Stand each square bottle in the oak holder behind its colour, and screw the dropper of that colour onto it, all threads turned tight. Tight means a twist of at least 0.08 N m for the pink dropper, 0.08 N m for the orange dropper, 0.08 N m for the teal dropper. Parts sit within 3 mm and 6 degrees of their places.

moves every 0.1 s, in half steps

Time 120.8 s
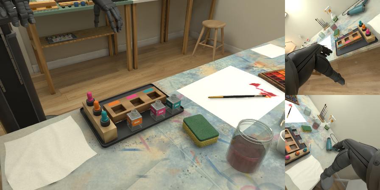C536 R438524349500600500582500442081t513490603i518589604m503590605r489590602l476588586e345480341 L464557438500600500419500558081t513510603i518411604m503410605r489410602l476412586e455505527

R498498500 L498498500
B502504494
B508514480
B517527462
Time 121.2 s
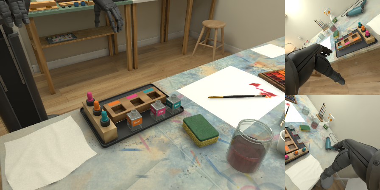C536 R436524347500600501579500439081t513490603i518589604m503590605r489590602l476588586e345480342 L466556435500600500421500561081t513510603i518411604m503410605r489410602l476412586e459505526

B525538447
R510502506 B528544439
B528544439
B524538446
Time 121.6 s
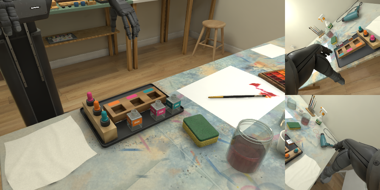C536 R438524340499600500568501427081t513490603i518589604m503590605r489590602l476588586e345480351 L481557422499600500432499574081t513510603i518411604m503410605r489410602l476412586e487505512

B518528460
B509514479
hold
hold
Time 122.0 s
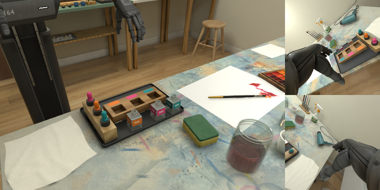C536 R436524337500600500564500423081t513490603i518589604m503590605r489590602l476588586e344480354 L484557416500600500436500577081t513510603i518411604m503410605r489410602l476412586e499505504

hold
hold
hold
hold
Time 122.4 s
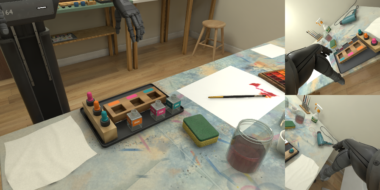C536 R436524337500600500564500423081t513490603i518589604m503590605r489590602l476588586e344480354 L484557416500600500436500577081t513510603i518411604m503410605r489410602l476412586e498505505

hold
hold
hold
Lr500503501
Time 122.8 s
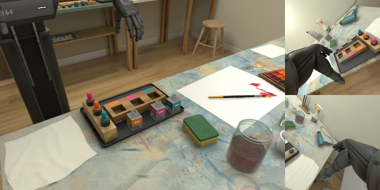C536 R436524337500600500564500423081t513490603i518589604m503590605r489590602l476588586e344480354 L484557416500600500436500577081t513510603i518411604m503410605r489410602l476412586e498505505

Li501500500m501500500r500520500l501510505
Li502500500r501549484l504536503
Lm502500500r502550462l506553484
Lr502532458l504541461
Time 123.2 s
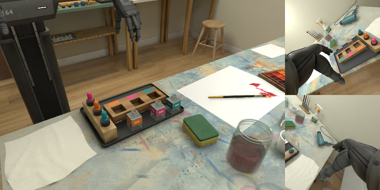C536 R436524337500600500564500423081t513490603i518589604m503590605r489590602l476588586e344480354 L484557416500600500436500577081t513510603i519411604m505410605r491464576l481460581e498505505

hold
hold
Lr500500495l501500495
L504504496t500497501i500507501m500504500r500499496l501500497
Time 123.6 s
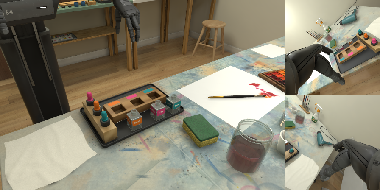C536 R436524337500600500564500423081t513490603i518589604m503590605r489590602l476588586e344480354 L484557416500600500436500577081t513511603i520411604m505411605r492467558l482468552e498505505

L521516481t500491501i500512501m500510500
L544534462500502500500t500489501i500514500m500512500
L575558436500504500500t500488500i500512500m500512500l500500499
L600576417500506498500t500489500i500505500m500512500
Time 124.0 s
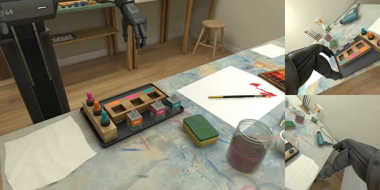C536 R436524337500600500564500423081t513490603i518589604m503590605r489590602l476588586e344480354 L492563410499600501437499578058t513497605i520428605m505425605r492466556l482467550e499506501

L616588404498508498500t500494500i500505500m500505500e510526419
L621590400498508498500t500494500m500505500e506524406
L621592400498506498500t500493500i500504500
L614584407498506498500t499500500i500501500m500501500
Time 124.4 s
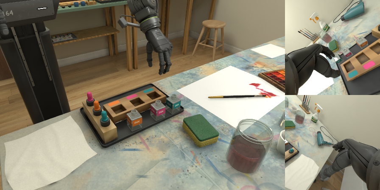C536 R436524337500600500564500423081t513490603i518589604m503590605r489590602l476588586e344481354 L511578393499600501441498580045t513489605i520432605m505431605r492466556l482467550e501510487

L592566424t500497500i500502500m500502500
L565548445498504496500t500501500i501500500m500501500
L542530466
L525518479i500499500
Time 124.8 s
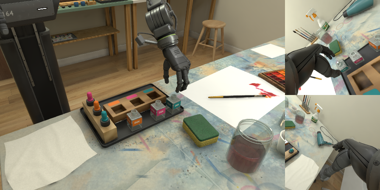C536 R436524337500600500564500423081t513490603i518589604m503590605r489590602l476588586e344481354 L522586384500600501442499582045t513490605i520432605m505432605r492466556l482467550e499516475

hold
hold
hold
L500498500498500500500
hold
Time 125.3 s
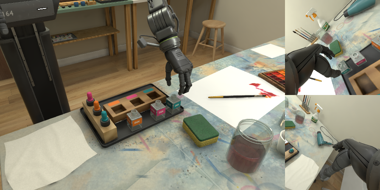C536 R436524337500600500564500423081t513490603i518589604m503590605r489590602l476588586e344481354 L524587383500600500442500582045t513490605i520432605m505432605r492466556l482467550e499517473

hold
L496518502
L494540502
L494558502e495526478
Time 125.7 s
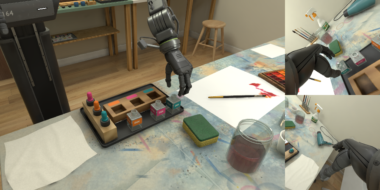C536 R436524337500600500564500423081t513490603i518589604m503590605r489590602l476588586e344481354 L523589383500600500442500582045t513490605i520432605m505432605r492466556l482467550e499518472

L496562500
L496552500
L496538500
L498522502
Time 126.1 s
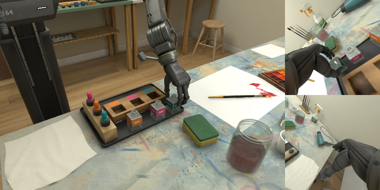C536 R436524337500600500564500423081t513490603i518589604m503590605r489590602l476588586e344480354 L523598383500600500443500582045t513490605i520432605m505432605r492466556l482467550e498522470

hold
hold
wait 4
L496496502
hold
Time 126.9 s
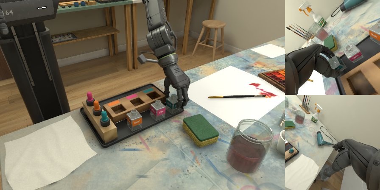C536 R436524337500600500564500423081t513490603i518589604m503590605r489590602l476588586e344480354 L523600383500600500442500582045t513490605i520432605m505432605r492466556l482467550e498523470

hold
hold
hold
L498498502t500494500i500506500m500506500
Lt500489500i500511500m500511500
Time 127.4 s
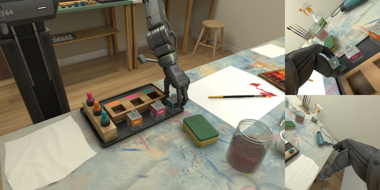C536 R436524337500600500564500423081t513490603i518589604m503590605r489590602l476588586e344480354 L523600383500600500442500582039t513487605i520435605m505435605r492466556l482467550e498523470

Lt500488500i500512500m500512500
Lt500498500i500500499m500501500
Lt501492498i499501499m500501498r500500498l500499499
Lt501484496i499504499m500505497l500500498
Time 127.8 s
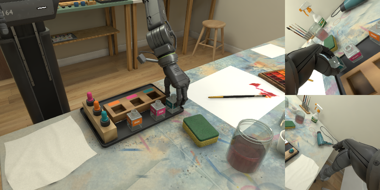C536 R436524337500600500564500423081t513490603i518589604m503590605r489590602l476588586e344480354 L523600383500600500442500582033t513483605i520438605m506438605r492466554l482467549e498523470

L498488502t501483496i499507499m499507497r500500497
L498468502t501483496i499511498m499510497l501500498
L494446502m499511497r500500498l501499498
L490430506r500500498
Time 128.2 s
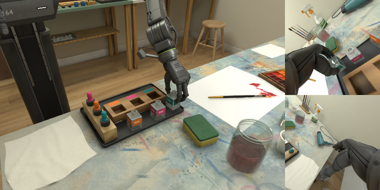C536 R436524337500600500564500423081t513490603i518589604m503590605r489590602l476588586e344480354 L523595383500600500442500582031t513482604i519439605m505439605r492466552l483467547e498521471

L469434517500502500500r500500498l500500498
L438454539500504500500e512470543
L418476550m500509497r500500498l500500498e508478550
L422490548500504500500
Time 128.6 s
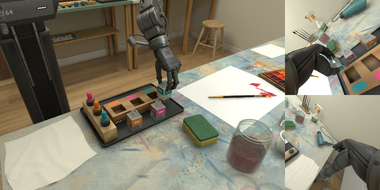C536 R436524337500600500564500423081t513490603i518589604m503590605r489590602l476588586e344480354 L516588388500600499444501583031t513483604i519439605m505439605r492467550l482467545e500516478

L440498537
L459500524t500482495r500499498l500499499
L475502515502502502500
L486502509
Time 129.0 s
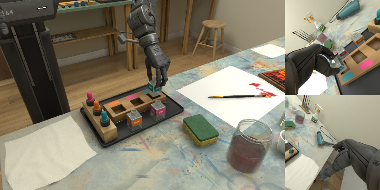C536 R436524337500600500564500423081t513490603i518589604m503590605r489590602l476588586e344480354 L507588393500600500445500583031t512483604i519439605m505439605r492466548l482466544e501516483

L492502504
hold
Lt501482496i500509498m500509498r499499499l500499499
hold
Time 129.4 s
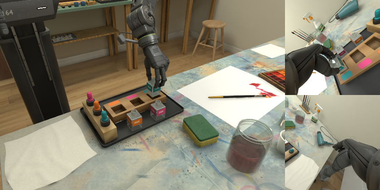C536 R436524337500600500564500423081t513490603i518589604m503590605r489590602l476588586e344480354 L507588393500600500445500584031t512483604i520439605m505439605r491465547l482465543e501516483

hold
hold
L498500500
L498504498
L498512498
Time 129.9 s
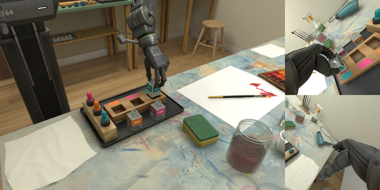C536 R436524337500600500564500423081t513490603i518589604m503590605r489590602l476588586e344480354 L507588393500600500445500584031t512483604i520439605m505439605r491465547l482465543e501516483

L500518500
L498526500
L498528502
L498528502
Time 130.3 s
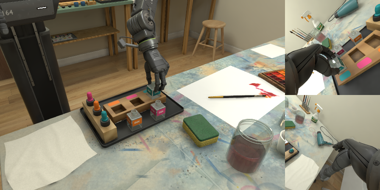C536 R436524337500600500564500423081t513490603i518589604m503590605r489590602l476588586e344480354 L507592393500600500445500584031t512483604i520439605m505439605r491465547l482465543e500518482

L498520502
L498514502
hold
hold
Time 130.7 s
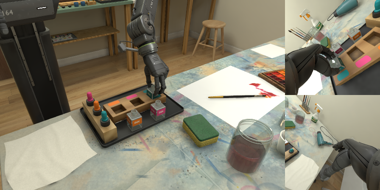C536 R436524337500600500564500423081t513490603i518589604m503590605r489590602l476588586e344480354 L507595393500600500445500584031t512483604i520440605m505439605r491465547l482465543e500520481

L498502500500502500500
hold
hold
L498502502500500500500
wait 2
L498498500
hold
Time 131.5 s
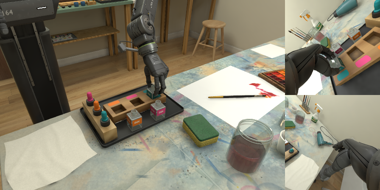C536 R436524337500600500564500423081t513490603i518589604m503590605r489590602l476588586e344480354 L507595393500600500446500584031t512483604i520440605m505440605r491465547l482465543e500520481

hold
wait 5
Lt502482496i499508499r500499500
L498500502t501491499i499504500m500504499
L498502502t500501500i500500499m500500501r500501500
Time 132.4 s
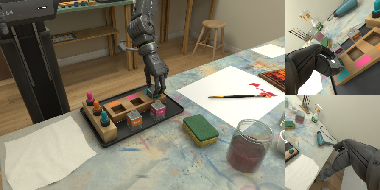C536 R436524337500600500564500423081t513490603i518589604m503590605r489590602l476588586e344480354 L507595393500600500446500584032t512484605i520439605m505439605r491464547l482465543e500520481

Li500499500m500499500r500501500
Lt500501500i500498500m500498500
Lt500502500i500498500m500498499
L500494502t500503500i500497500m500497500
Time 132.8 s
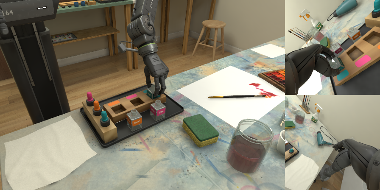C536 R436524337500600500564500423081t513490603i518589604m503590605r489590602l476588586e344480354 L507595393500600500446500584036t512486605i520437605m505437605r491465547l482465543e500520481

L500478502t500505500i500495500m500495500r500501503l500501501
L498460500t501503500l501502504
L500450494m500497500r500501506l500501503
L501450484l501501504
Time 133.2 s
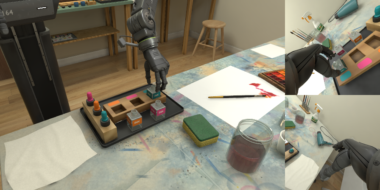C536 R436524337500600500564500423081t513490603i518589604m503590605r489590602l476588586e344480354 L507590392500600500445500584044t513489605i520433605m505432605r491467552l482466546e500518482

L508464450500502500500i500499500l500501503
L512480419500506500500r500500502l501501503
L514496411e484500411
L510504425r500500502
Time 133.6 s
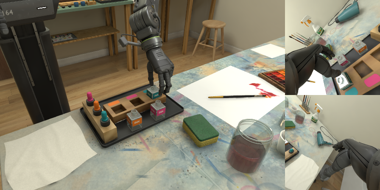C536 R436524337500600500564500423081t513490603i518589604m503590605r489590602l476588586e344480354 L509587381499600500448499585045t513490605i520432605m505432605r492467554l482467549e499516474

L506506450500502498500l500500501
L502504468
L501502482
hold
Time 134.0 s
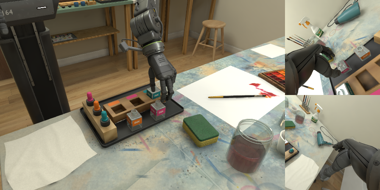C536 R436524337500600500564500423081t513490603i518589604m503590605r489590602l476588586e344480354 L510588375500600501448500586045t513490605i520432605m505432605r492467556l482467550e497517466

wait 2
L498498502
hold
L498508502
L498526502498502500500
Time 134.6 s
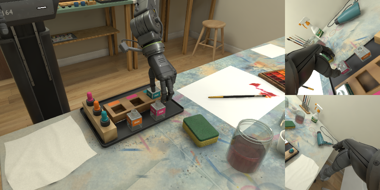C536 R436524337500600500564500423081t513490603i518589604m503590605r489590602l476588586e344480354 L510588375500600500448500585045t513490605i520432605m505432605r492467556l482467550e497517466

L498546502
L498558502
L498556502
L500546502
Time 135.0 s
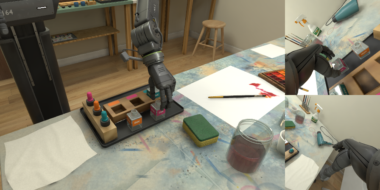C536 R436524337500600500564500423081t513490603i518589604m503590605r489590602l476588586e344480354 L510596375500600500449500586045t513490605i520432605m505432605r492467556l482467550e497522465

L498530502
hold
hold
hold
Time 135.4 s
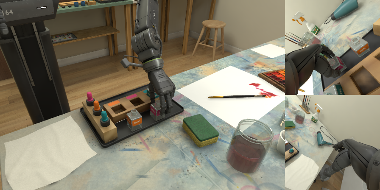C536 R436524337500600500564500423081t513490603i518589604m503590605r489590602l476588586e344480354 L510600375500600499449501586045t513490605i520432605m505432605r492467556l482467550e496524464

hold
Lt500494500i500506500m500506500
Lt500489500i500511500m500511500
Lt500488500i500512500m500512500
Lt500497499i500501500m500501499
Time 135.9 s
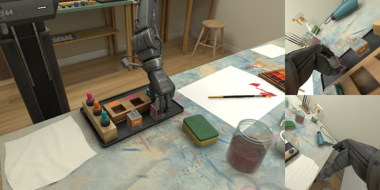C536 R436524337500600500564500423081t513490603i518589604m503590605r489590602l476588586e344480354 L510600375500600499449501586032t513485605i520440606m505440606r492467556l482467550e496525464

Lt501490498i499501499m500502498r500499498l500500498
Lt501482495i499505498m500505497r500500497l501500498
L498488502m500507498
L498470502t501483496i499510498m500510497r500500498l501500498
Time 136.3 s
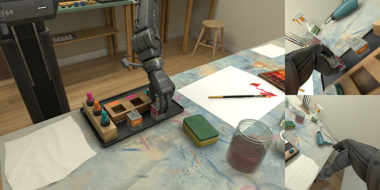C536 R436524337500600500564500423081t513490603i518589604m503590605r489590602l476588586e344480354 L510599375500600500449500586031t513482604i520438605m505438605r492467553l483467548e496524464

L496448504r500500498e504466508
Re504502500 L490430506r500500498l500500498
L469432517500498500500r500500498l500500498
L434454535500494500500
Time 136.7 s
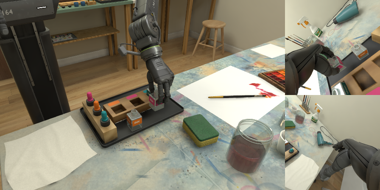C536 R436524337500600500564500423081t513490603i518589604m503590605r489590602l476588586e344480354 L508590376500600499448501586031t513482604i520439605m505439605r492467551l482467546e497519467

L416476544r500500498l500499498e510482532
L418492544500494500500
L437496533
L457498522r500499499l500499499
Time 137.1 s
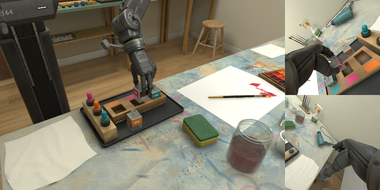C536 R436524337500600500564500423081t513490603i518589604m503590605r489590602l476588586e344480354 L496588382501600499446501584031t513482604i520439605m505439605r492467549l482466544e499517472

L475500513502498502500
L486502509
L492502504
Lr500499499l500499499
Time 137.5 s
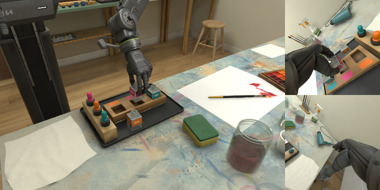C536 R436524337500600500564500423081t513490603i518589604m503590605r489590602l476588586e344480354 L493588384500600500445500584031t513482604i520439605m505439605r492466548l482465543e499517472

L498500502
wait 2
Lr499499499
L498500502
L498510502
L496522502
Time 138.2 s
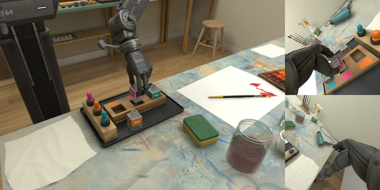C536 R436524337500600500564500423081t513490603i518589604m503590605r489590602l476588586e344480354 L493589384500600500445500584031t513482604i520439605m505439605r491464547l482465542e499518472

L498534502
L498538502
L498536502
L498528502
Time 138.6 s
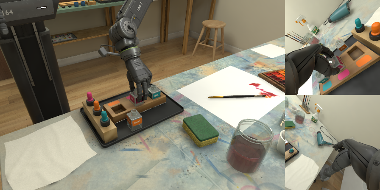C536 R436524337500600500564500423081t513490603i518589604m503590605r489590602l476588586e344480354 L493595384500600500445500584031t513482604i520439605m505439605r491464547l482465542e499521471

L498516502
hold
hold
L498500500
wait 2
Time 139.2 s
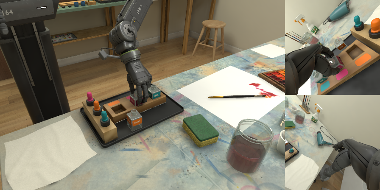C536 R436524337500600500564500423081t513490603i518589604m503590605r489590602l476588586e344480354 L493597384500600500445500584031t513482604i520439605m505439605r491464547l482465542e498522471

Lt501491498i500504499m500505499
L498498502500502498500t500499500i500499500m500500501
Lt500501500m500499500
Lt500501500i500498500m500498500
Lt500502500i500498500m500498499
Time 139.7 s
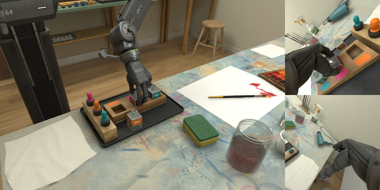C536 R436524337500600500564500423081t513490603i518589604m503590605r489590602l476588586e344480354 L493597384501600500446500584035t513485604i520437605m505437605r491464547l482465542e498522471

L498494502t500502500i500497500m500497500
L498476502t500505500i500496500m500496500r500501503l500501503
L498458500
L498442496r500501506l501502505
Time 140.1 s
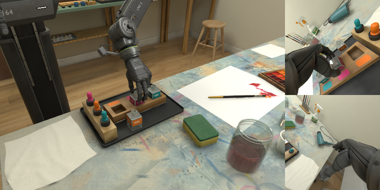C536 R436524337500600500564500423081t513490603i518589604m503590605r489590602l476588586e344480354 L493593384501600500446500584044t513489604i520433605m506433605r491465549l481466545e499521472

L500436490m500499500r500500504l500501502
L496450468500502500500r500500502l501502503
L497470442500504500500r500500502l501501502e488482449
L494488418500508500500
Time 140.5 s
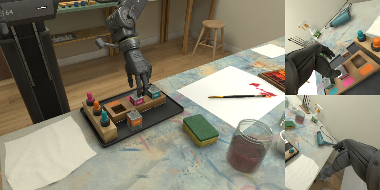C536 R436524337500600500564500423081t513490603i518589604m503590605r489590602l476588586e344480354 L493586378500600500447500585045t513490604i520432605m506432605r491466553l482468549e498517469

L494496408500508500500r500500502l500500501
L492500422498508500500l500500501
L493504442
L496506464r500501501
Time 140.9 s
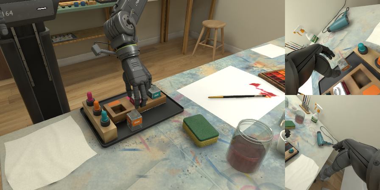C536 R436524337500600500564500423081t513490603i518589604m503590605r489590602l476588586e344481354 L492586366500600500450500587045t513490604i520432605m506432605r491466555l482468550e494518458

L499504478498502500500
hold
L500502496
hold
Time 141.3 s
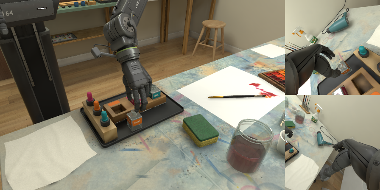C536 R436524337500600500564500423081t513490603i518589604m503590605r489590602l476588586e344481354 L492587363500600500451500587045t513490604i520432605m506432605r491466556l482468550e493519455

hold
L498498502
hold
L498508502
L498528502
L498548504
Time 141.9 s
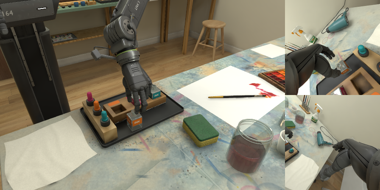C536 R436524337500600500564500423081t513490603i518589604m503590605r489590602l476588586e344481354 L492589363500600500451500587045t513490604i520432605m506432605r491467556l482468550e493520455

L498560504
L498560504e489530484
L500548502500500498500e489524484
L498530502
